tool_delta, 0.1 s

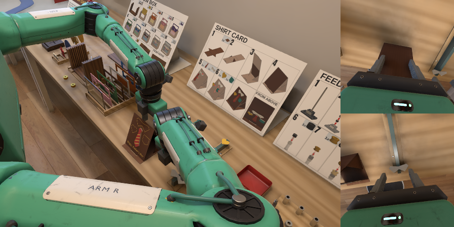R 22 673 477, 8 100 6, 65 0 -76, 65. L -58 660 654, -1 100 1, 67 1 -74, 70. Base. Camera 751, 1 68 73, 100 -1 0

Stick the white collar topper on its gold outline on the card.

R507504511500493500500 L504501501500500500500 B500500500
